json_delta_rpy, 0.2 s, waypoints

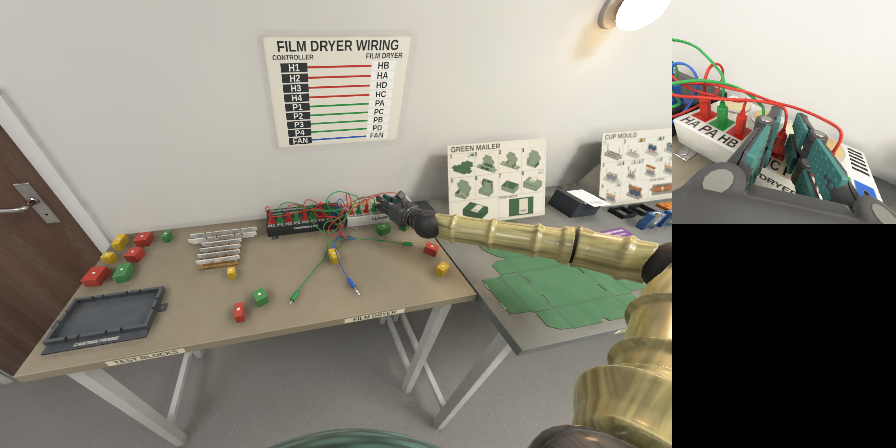R 855 -431 82, 96 16 -23, 17 -99 0, 18. Base. Head -17 38. Camera 133 -26 610, 75 -23 -61, -29 -96 0

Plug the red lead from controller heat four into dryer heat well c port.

{"arm": {"position": {"x": -12.9, "y": -3.0, "z": 0.3}, "rotation": {"roll": 0.0, "pitch": -0.1, "yaw": -0.1}}, "base": {"forward": 0.1, "left": 0.0, "turn_left": 0.0}}
